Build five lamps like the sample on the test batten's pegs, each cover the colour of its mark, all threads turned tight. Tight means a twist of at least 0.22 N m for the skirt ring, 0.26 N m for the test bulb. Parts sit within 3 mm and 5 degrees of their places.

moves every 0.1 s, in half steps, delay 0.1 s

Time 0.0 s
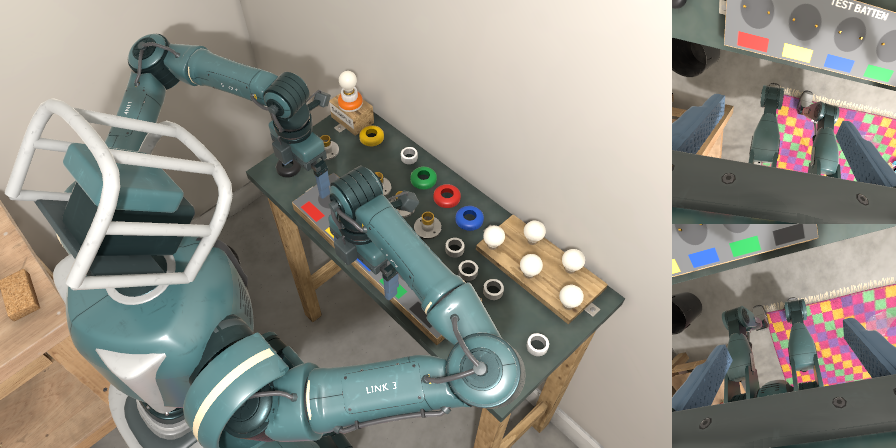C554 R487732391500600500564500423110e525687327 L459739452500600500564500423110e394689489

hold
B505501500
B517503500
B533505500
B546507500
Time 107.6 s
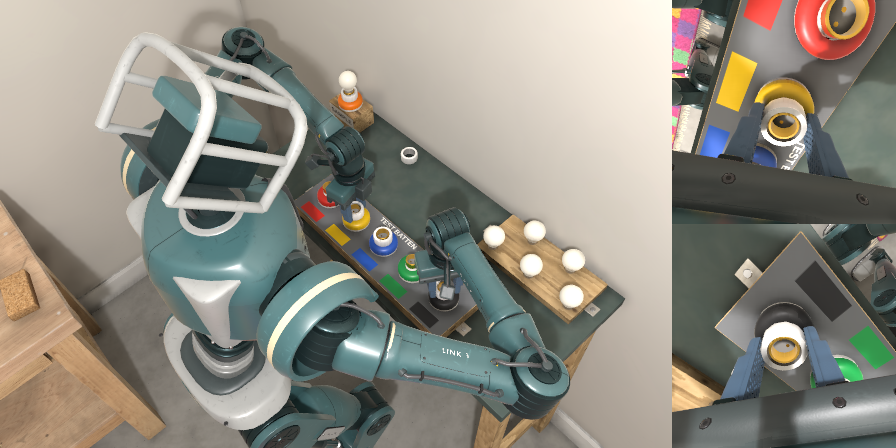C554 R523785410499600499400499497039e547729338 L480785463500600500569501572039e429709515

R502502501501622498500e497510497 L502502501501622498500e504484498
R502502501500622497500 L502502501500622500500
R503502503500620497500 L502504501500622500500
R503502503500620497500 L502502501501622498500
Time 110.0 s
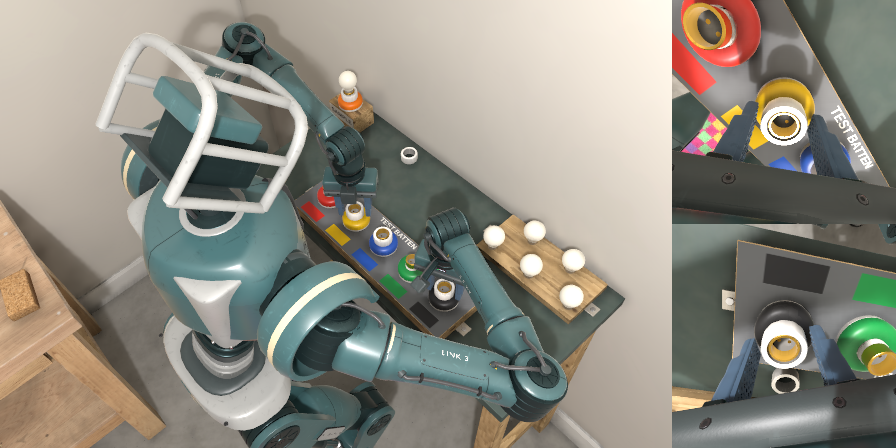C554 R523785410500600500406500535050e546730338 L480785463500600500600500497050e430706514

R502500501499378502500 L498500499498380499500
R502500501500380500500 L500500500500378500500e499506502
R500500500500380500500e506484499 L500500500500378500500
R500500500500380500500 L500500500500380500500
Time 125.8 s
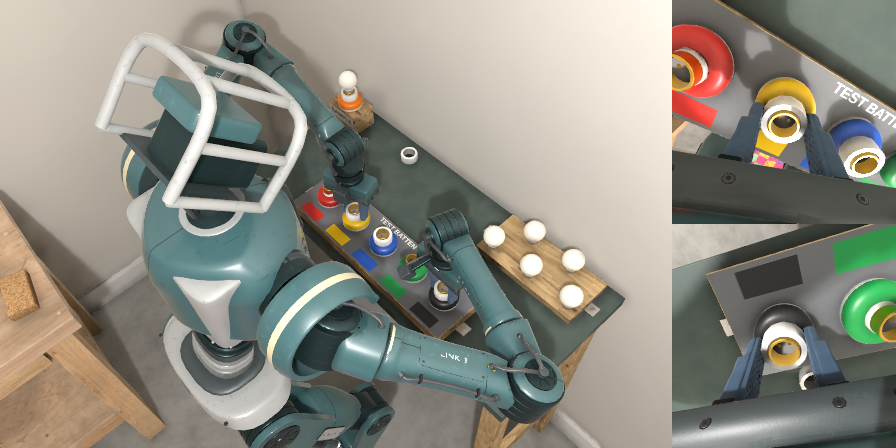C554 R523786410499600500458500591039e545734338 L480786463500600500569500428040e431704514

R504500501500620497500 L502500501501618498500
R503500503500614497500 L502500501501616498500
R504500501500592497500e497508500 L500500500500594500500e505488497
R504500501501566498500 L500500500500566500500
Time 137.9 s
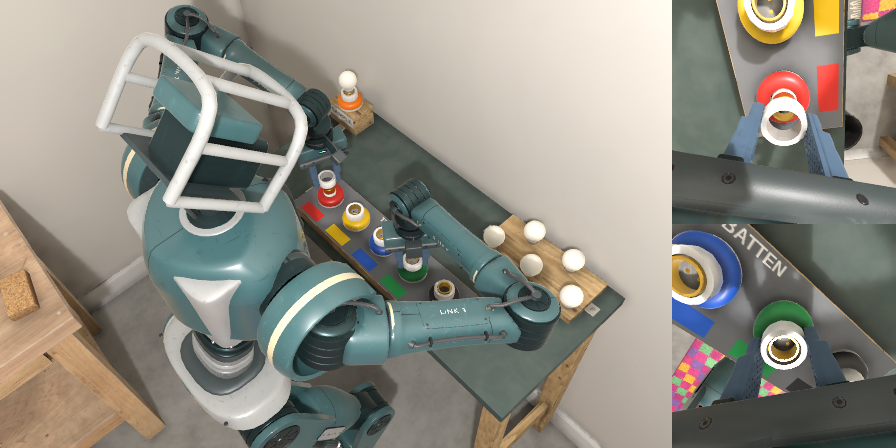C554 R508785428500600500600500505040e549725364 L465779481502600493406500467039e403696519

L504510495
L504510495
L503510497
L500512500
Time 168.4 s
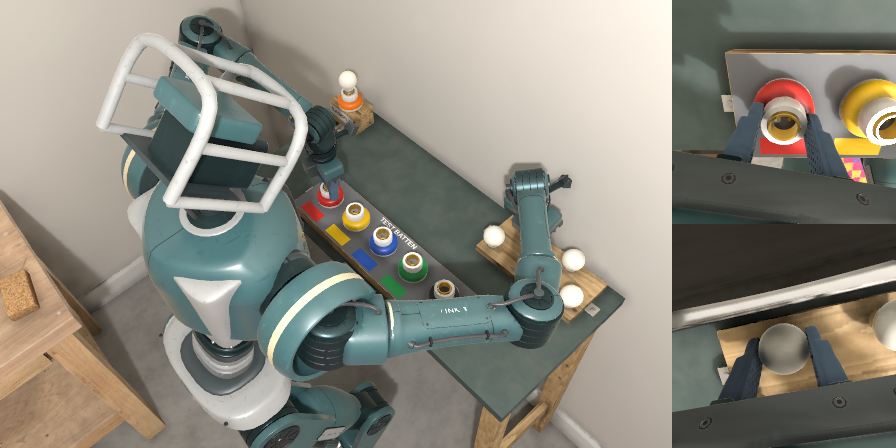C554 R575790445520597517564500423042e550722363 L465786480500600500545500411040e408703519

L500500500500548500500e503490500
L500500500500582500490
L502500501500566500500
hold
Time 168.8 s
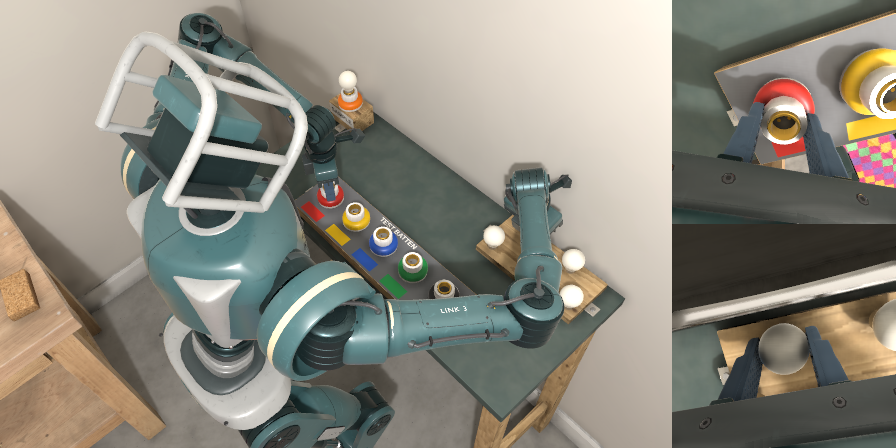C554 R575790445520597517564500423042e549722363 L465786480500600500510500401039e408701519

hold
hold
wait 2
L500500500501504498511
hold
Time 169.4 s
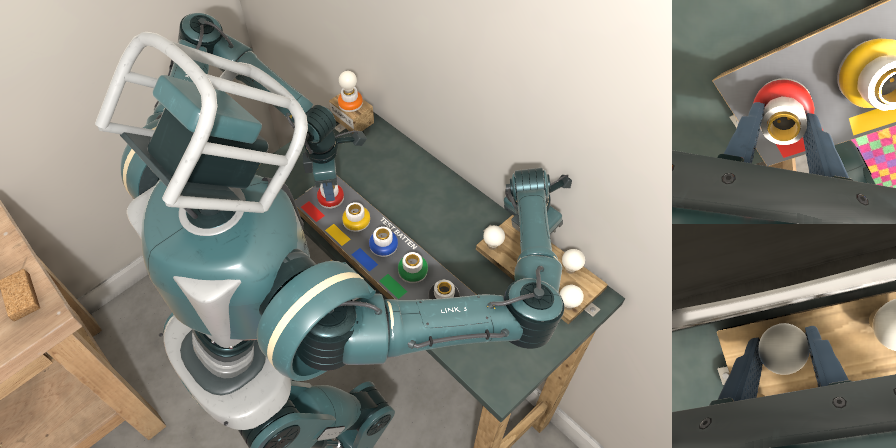C554 R575790445520597517564500423042e549722363 L465786480500600500506500400040e408701519

L500502500500504500500
hold
R500490500 L498490499500500500500
R500474500 L498468499500494500500
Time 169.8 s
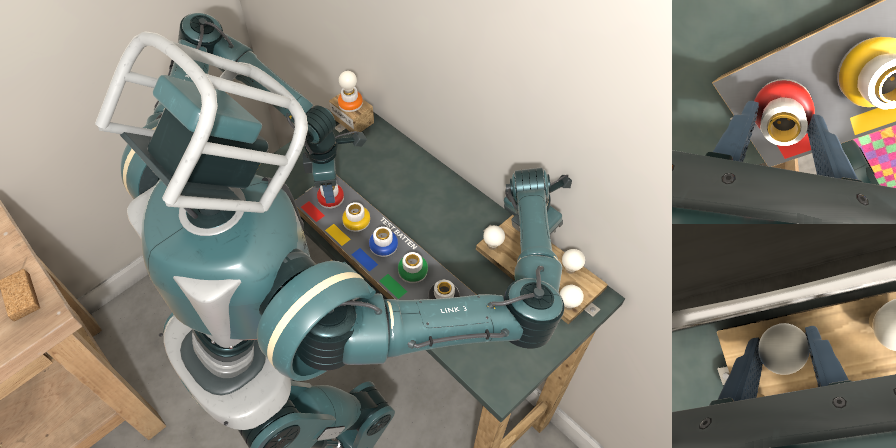C554 R575790445520597516564500423042e549722363 L465786480500600500504500400050e408701519

R497454500501496498500 L488450511500486500530
R490436502500490500500 L469444531500476500500
R471426510500488500500 L446446552500470500500
R445428519500486500500 L431454565500466500500e384494486
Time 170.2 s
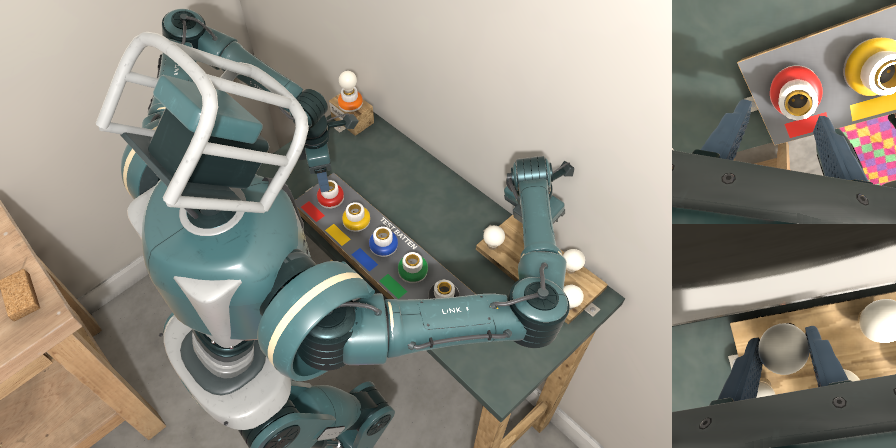C554 R572777446519596518568500427042e551716362 L459774486500600500520500402071e395698519

R421444526500484500500e501470514 L423460571500464500500
R406466528499482502500 L423462574499464502500
R399484530499482502500 L423462574499464502500
R397496534500484500500 L423464574502462501500
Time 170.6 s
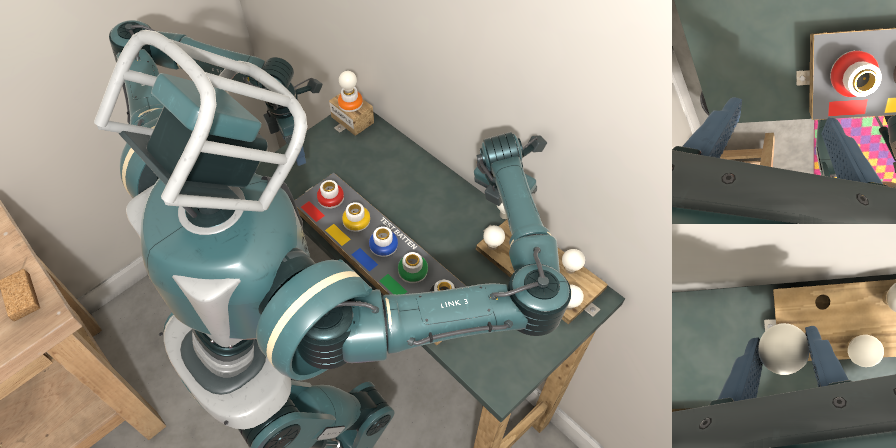C554 R556769451517597520576500435042e551712364 L445767500501600499542499409080e375699515

R398496535500484500500 L423462574502462501500
R397496534500482500500 L422462575500464503500
R397496534500482500500 L424464572500464503500e445538460
R397498534500484500500 L428466570502466501500e459536465
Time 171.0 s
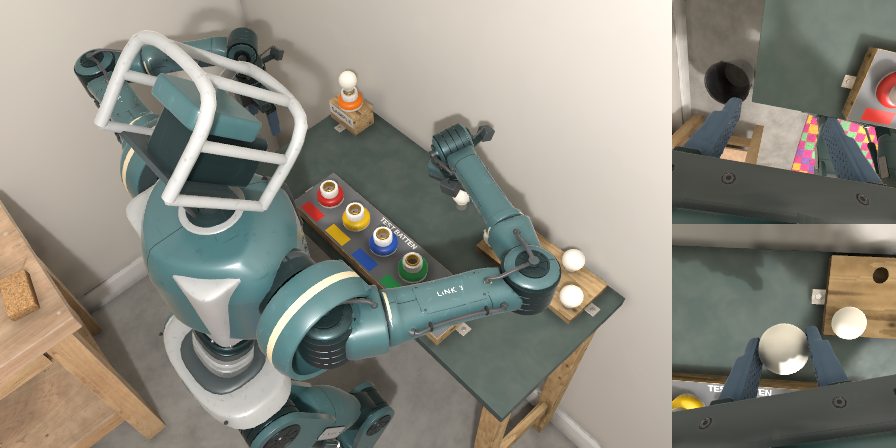C554 R531767459514596522584500446042e548712375 L427758517500600499567499426080e353709503

R397498534499484502500 L439468561502470501500
R397496534500482500500 L452476546500478500500
R397498534500482500500 L470486530500486500500
R397498534500484500500 L487494513
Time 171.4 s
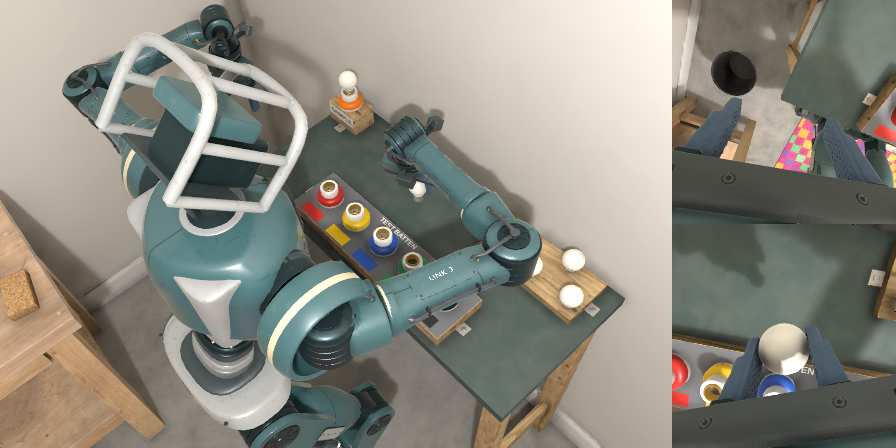C554 R512767465512596523590500455042e545712385 L417753526501600499578499438080e349712499

R397498534500484500500 L497498503502498501500
R397496534500484500500
R397496534502482501500
R397498534500482503500
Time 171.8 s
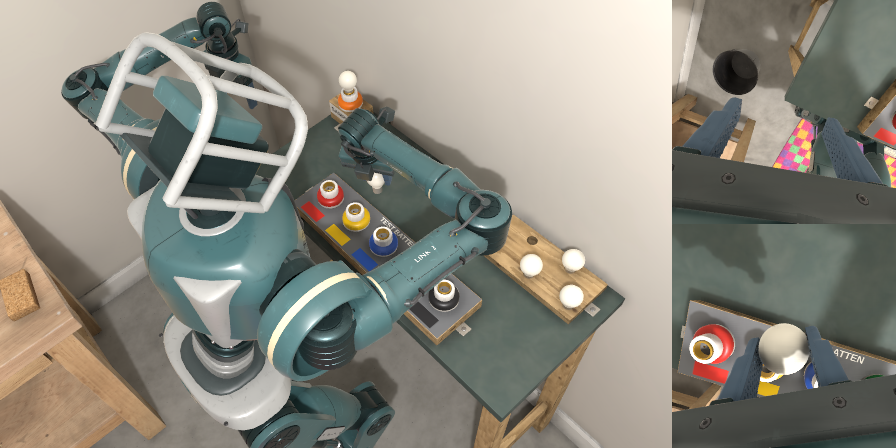C554 R490766472509597524594499466042e536712400 L416752527500600500579500439080e348713499

R401498532500484500500
R403498529500484500500
R423506524500486500500
R448520516500490500500
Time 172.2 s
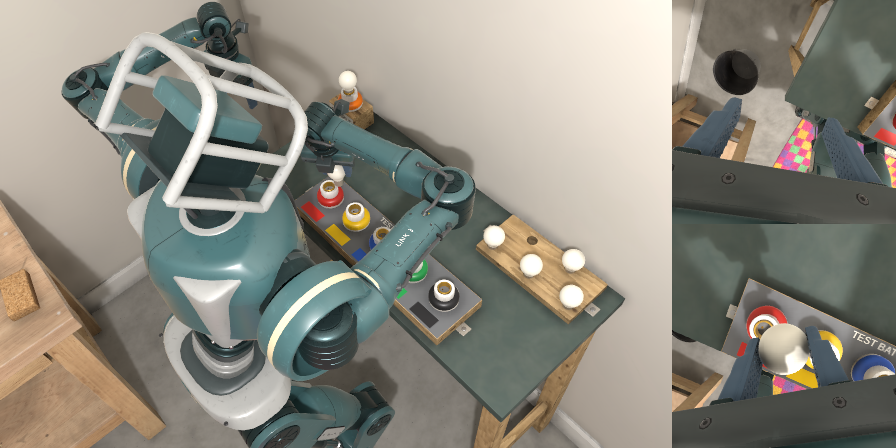C554 R469766478506597525598500478042e524712413 L416752527500600500579500439080e348713499

R474522509502494501500
R490512502
hold
R500500500
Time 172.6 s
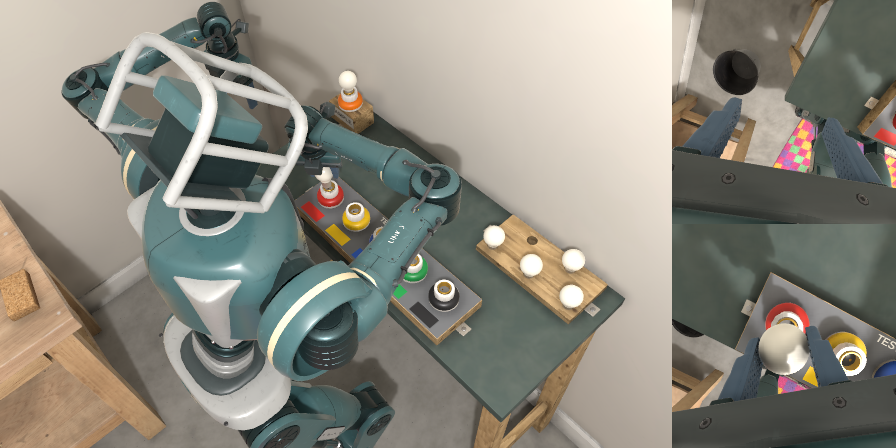C554 R463769480505596526598500482042e519714417 L416752527500600500579500439080e348713499

hold
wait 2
L500500503
hold
hold
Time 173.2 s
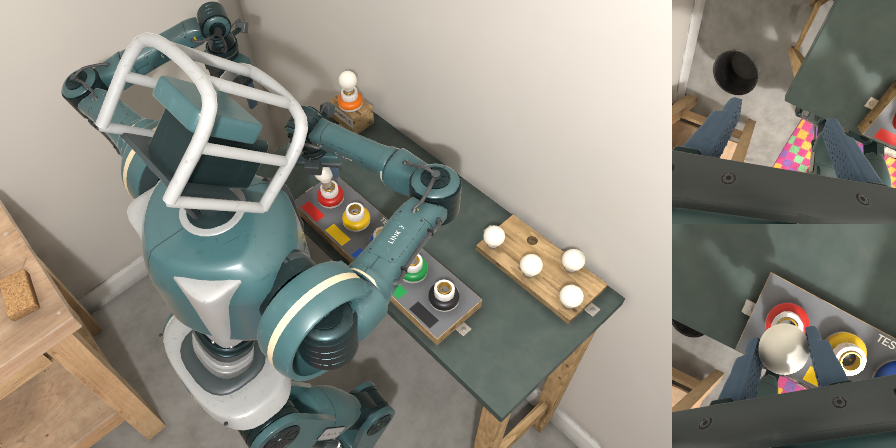C554 R463769480505596526598500482042e519714417 L416752528500600500579500439080e348713499

hold
R502502501
R502508501
R502510504501500498500
R502510504
R501510506
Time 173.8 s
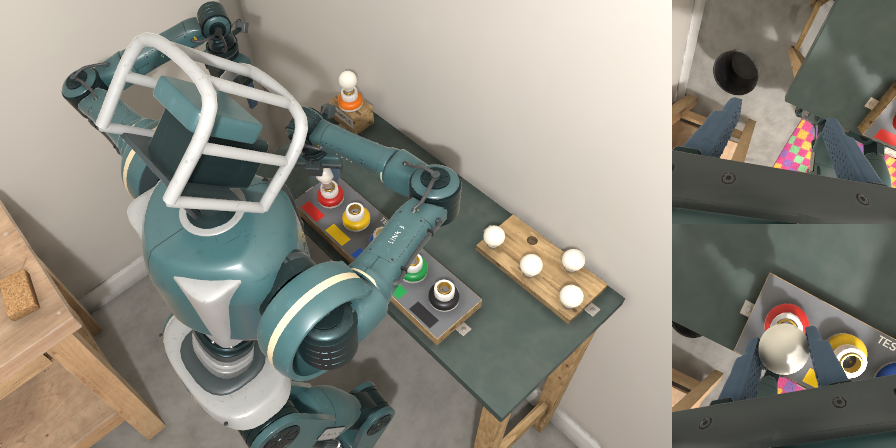C554 R464770480505596526598500482042e519714417 L416752528500600500579500439080e348713499

R502510507
R502510507
R502510504
R502510501
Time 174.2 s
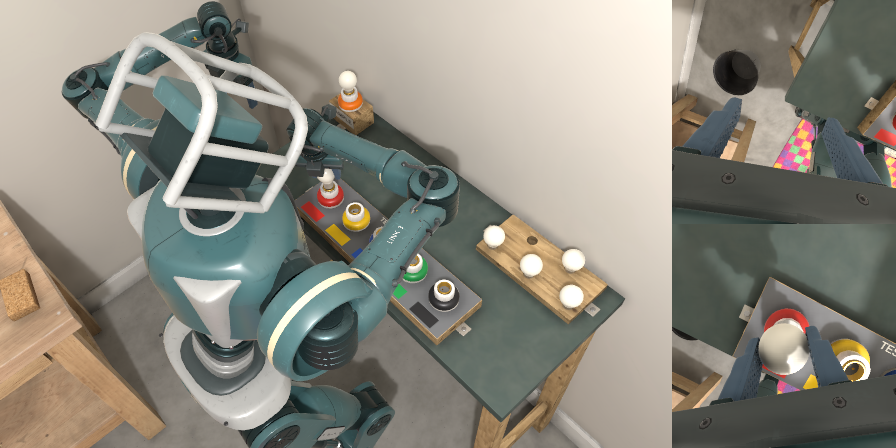C554 R464772482505596526598500482042e518715417 L416752528500600500579500439080e348713499

R501508498
R501508498
R500508500
R500506500
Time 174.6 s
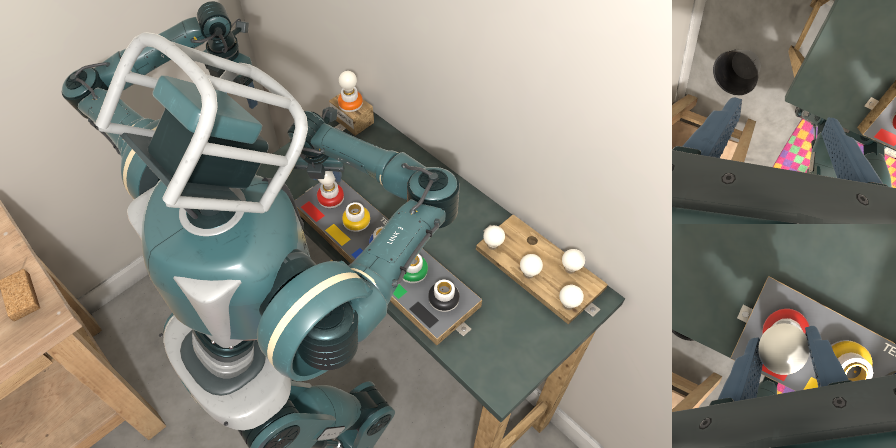C554 R464775481505596526598500482042e518716417 L416752528500600500579500439080e348713499

R500504500
hold
hold
R502502501500524500500
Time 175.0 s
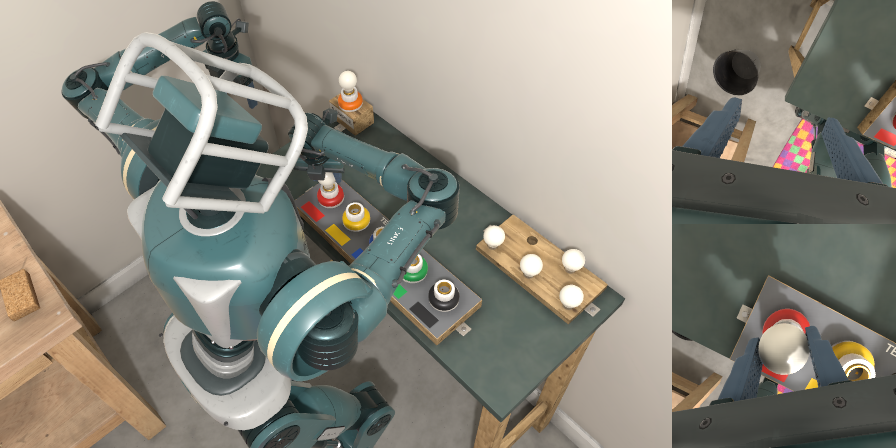C554 R464775481505596527598500482042e518716417 L416752528500600500579500439080e348713499

R503502500500550500500
R503502500501578498500
R504504498501598498500
R503504497501608498500
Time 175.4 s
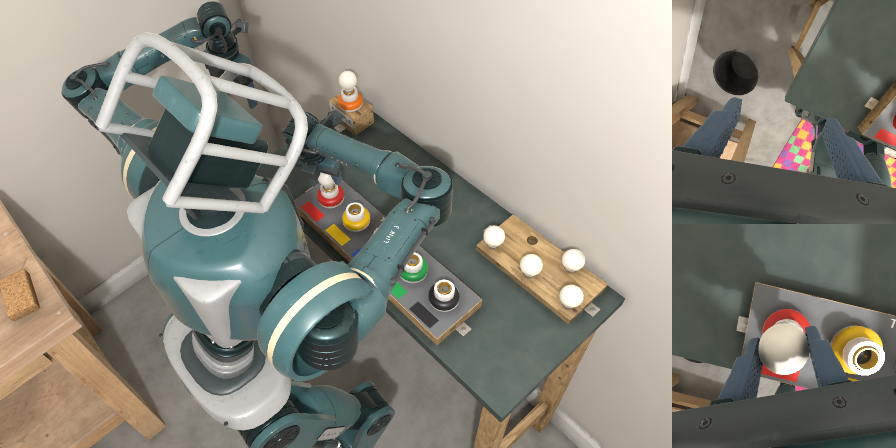C554 R464775481513596523587500451042e515717419 L416752528500600500579500439080e348713499

R503504497501612498500e451522522
R503504497500596500500e457534514
R503504497502556501500
hold
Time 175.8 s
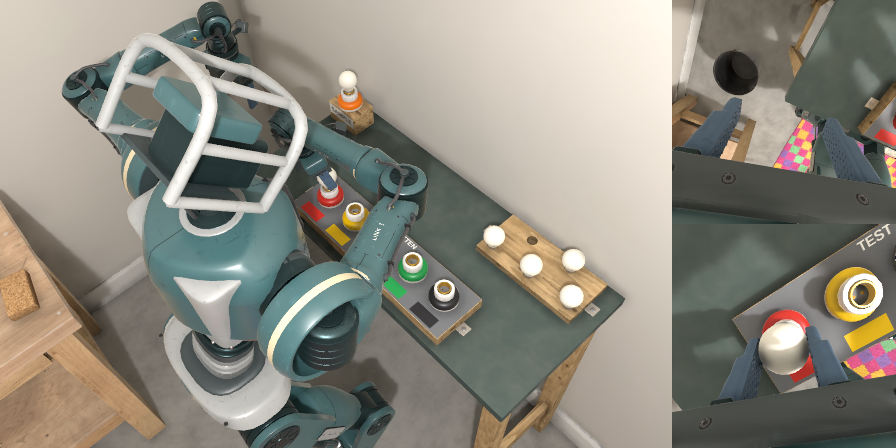C554 R465775481526596506524500403042e504722424 L416752528500600500579500439080e348712499

hold
hold
R500500500500500500500
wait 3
R500500500500500500512
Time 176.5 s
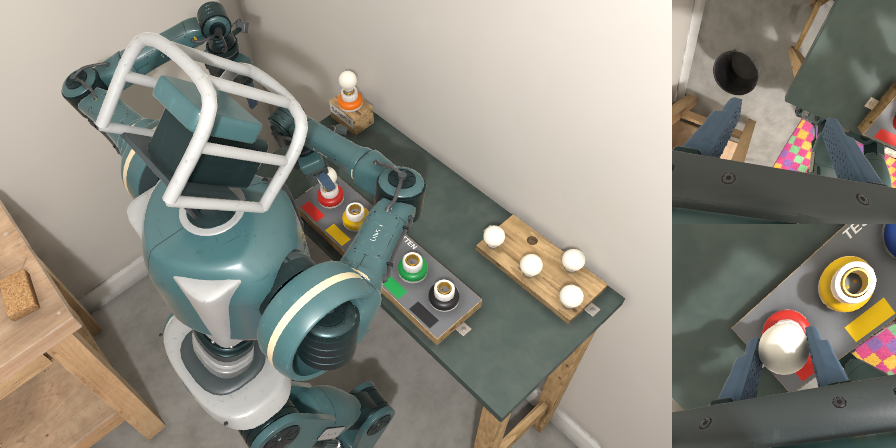C554 R465775481526596506520501402042e504722424 L416752528500600500579500439080e348713499

hold
hold
hold
R500502500497492503500
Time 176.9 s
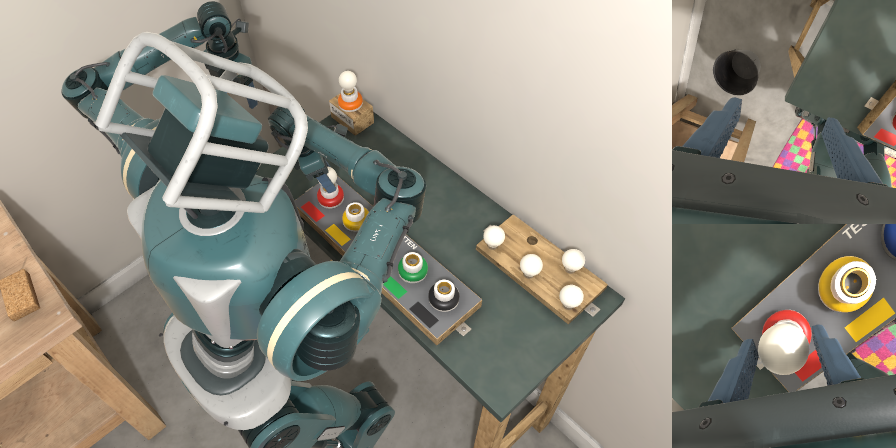C554 R465775481526596506520501402054e504722424 L416752528500600500579500439080e348713499

R499506502494472511500
R499508502490454518500
R497508500488440524500
R496508499487436525500
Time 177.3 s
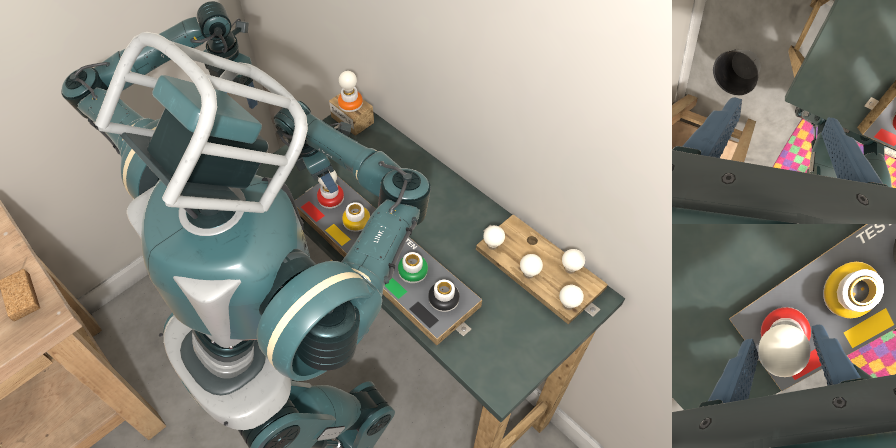C554 R465776481518598506538499407054e507722422 L416752528500600500579500439080e348713499

R496506499485442521500
R498504499487456515481
R498502499494476508500
hold
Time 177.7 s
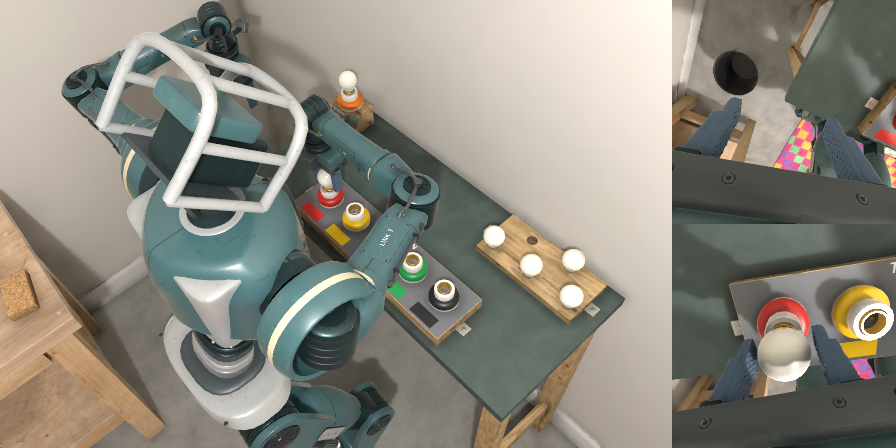C554 R464778481501600500572499430050e510723421 L416752528500600500579500439080e348713499

hold
R500500500500510500500
R500502500500536500500
R500502500500556500490e496514499
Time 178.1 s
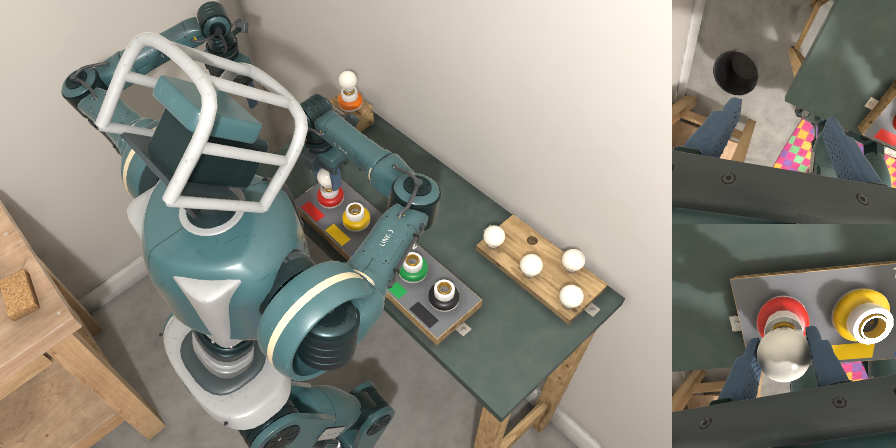C554 R464778481500600500573500431042e510723421 L416752528500600500579500439080e348713499

R500502500500558500500
R500502500500550500500
R500502500500538500500
R500502500500524500500
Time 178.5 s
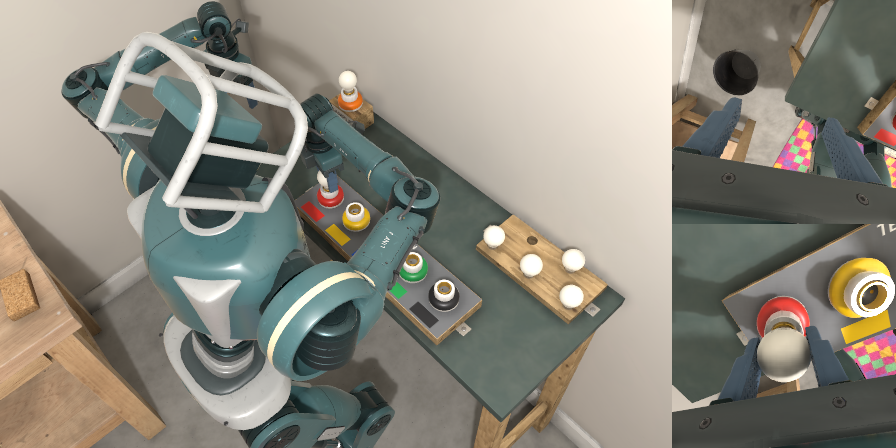C554 R464778481500600499542499409042e509725420 L416752528500600500579500439080e348712499

hold
hold
R500502500500504500512
hold
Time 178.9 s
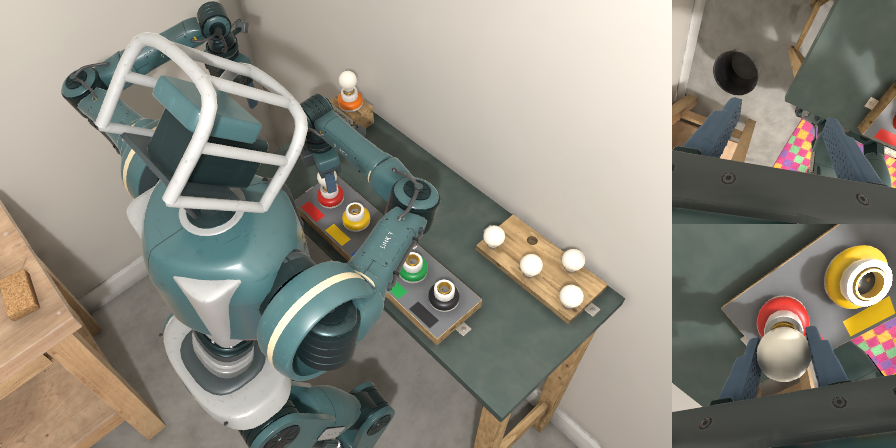C554 R464778480500600499534499406043e509726420 L416752528500600500579500439080e348713499

hold
hold
R500498500
R500482500
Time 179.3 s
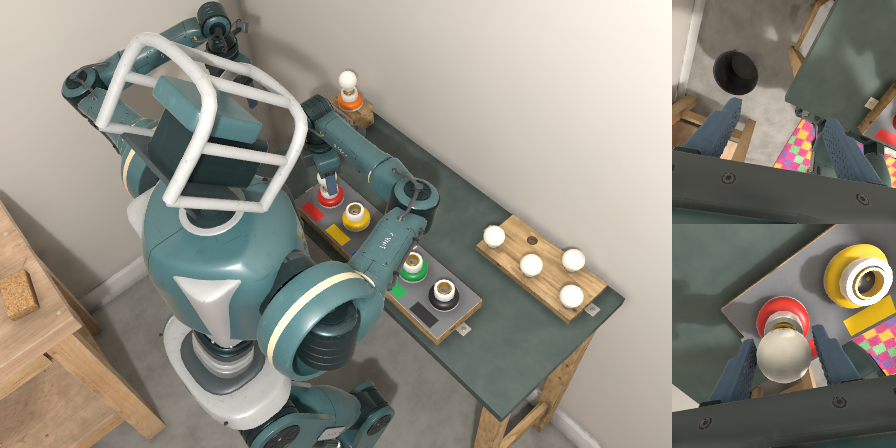C554 R464778480500600499532499405054e509726420 L416752528500600500579500439080e348713499

R500462500
R504440498500496500500
R514424493500494500507e517450501
R542440478500492500500e543454483
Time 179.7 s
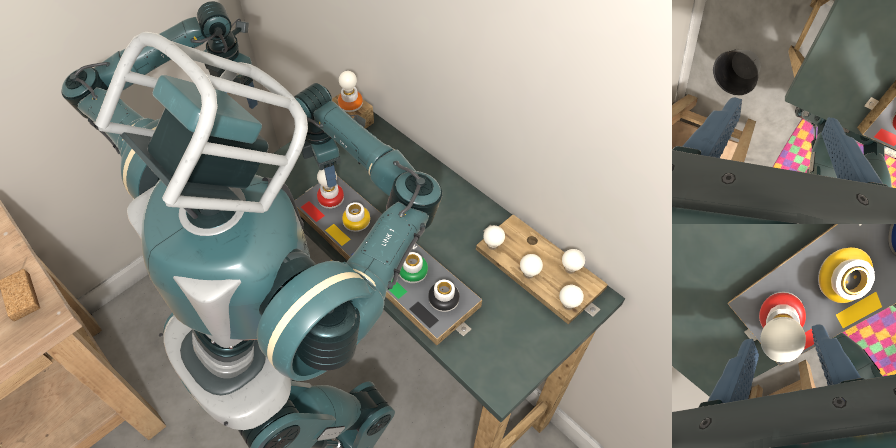C554 R465769480500600499534499406054e510722421 L416752528500600500579500439080e348713499

R572470461500492500500e566478461
R591496451500492500500e579498443
R593508447500492500500
R593514447498490499500
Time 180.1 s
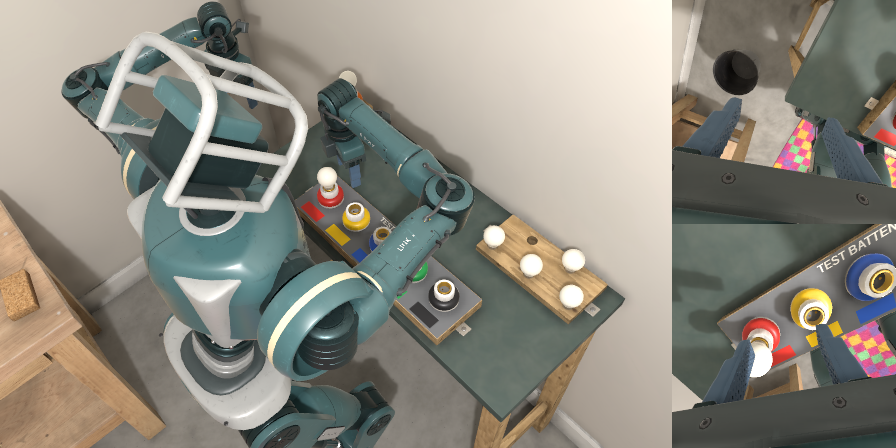C554 R480763472500600500539500408061e523716413 L416752528500600500579500439080e348713499

R593516447497490500500
R595514449499492502500
R595512449500492500500
R592512449498492499500
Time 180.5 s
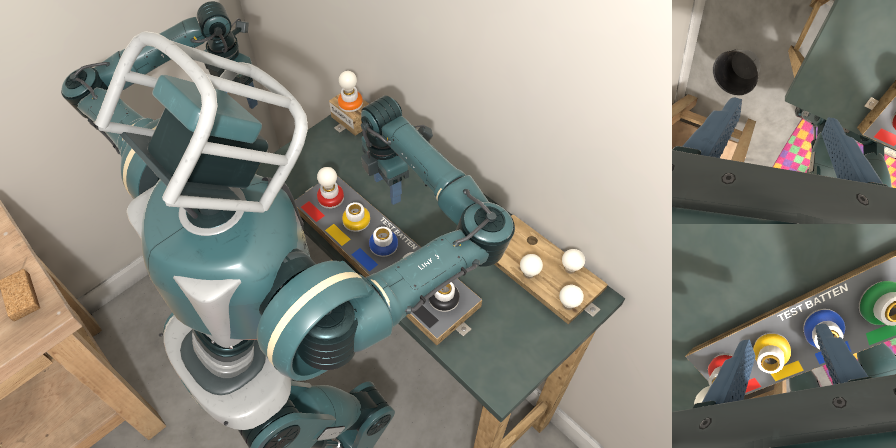C554 R503766460500600500546500411061e539718394 L416752528500600500579500439080e348712499

R592514449498492499500
R592514449500492500500
R593514447500490500500
R595512449500490500500
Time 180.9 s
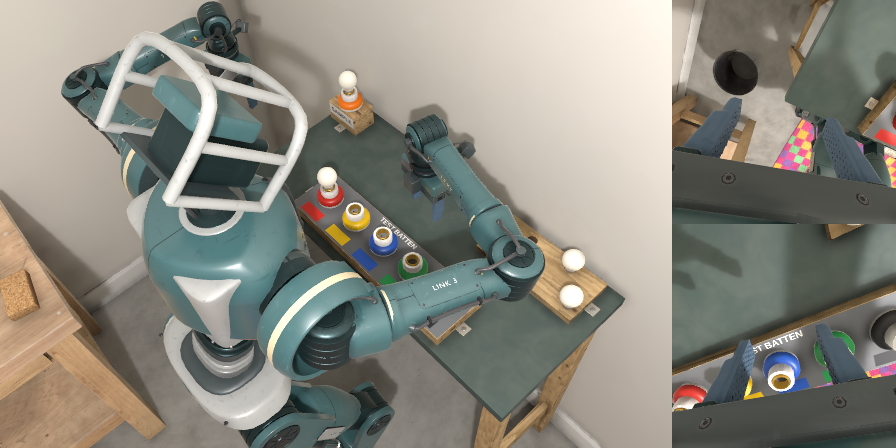C554 R520769450500600500551500414061e545718381 L416752528500600500579500439080e348712499

R593512450498492499500
R593512450498492499500
R592512449499492502500
R593512447500492500500
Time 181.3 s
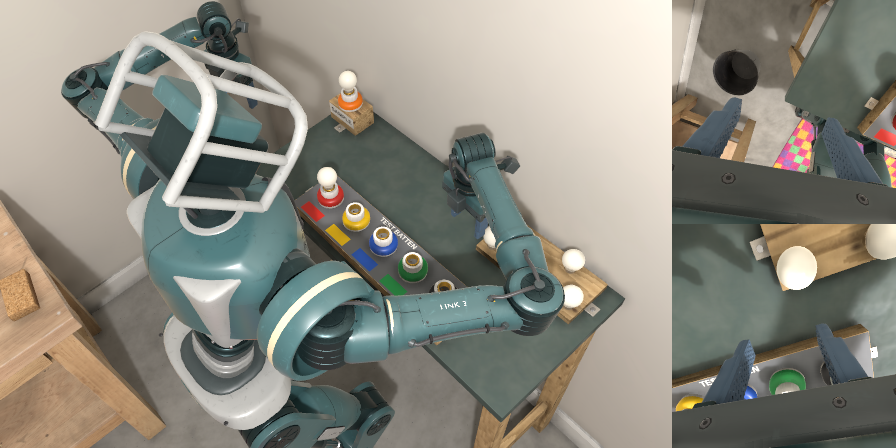C554 R543772438500600499557500418061e550718363 L416752528500600500579500439080e348712499

R593514447500492500500
R589514452498492499500
R584512455500492500500
R568508463500492500500
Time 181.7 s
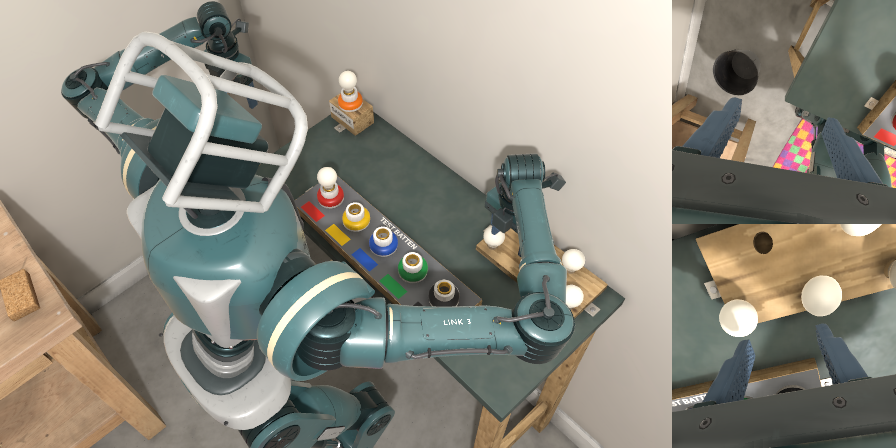C554 R562775428500600500562500422061e551718353 L416752528500600500579500439080e348712499

R551506470
R528504485
hold
hold
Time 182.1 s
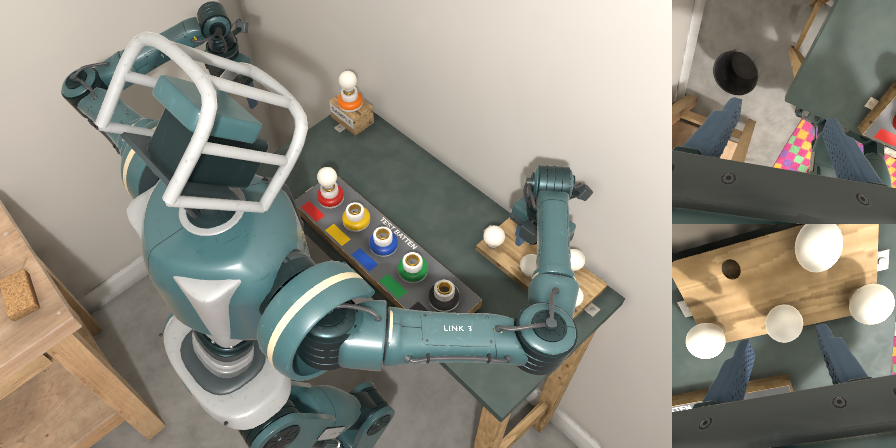C554 R569776424500600499564500423061e551718351 L416752528500600500579500439080e348712499

hold
R500500500
R500500500500498500500
R500518500
R500540500
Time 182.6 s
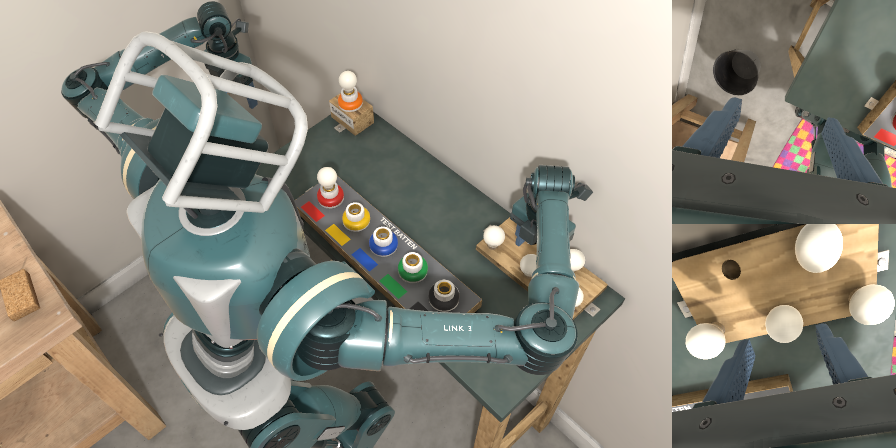C554 R569776424500600500564500423061e551718351 L416752528500600500579500439080e348712499

R500558497
R501564498
R501554498
R500538500
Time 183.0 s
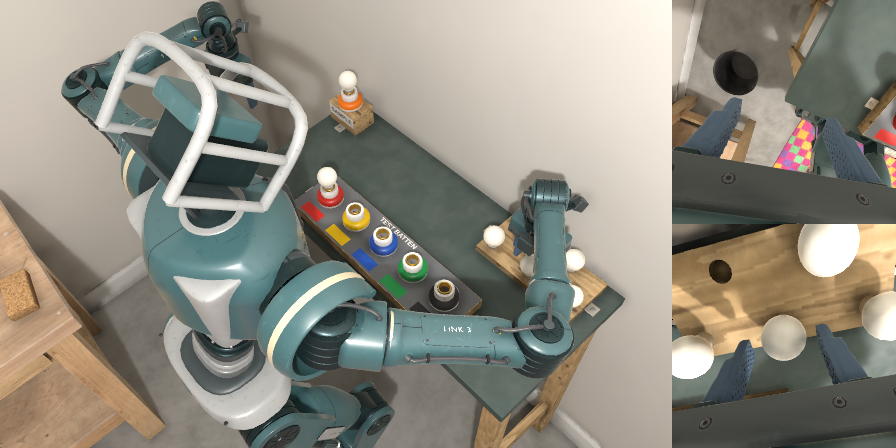C554 R569788424500600499564500423061e550723352 L416752528500600500579500439080e348712499

R500518500
R500506500
hold
R500500500501500498474
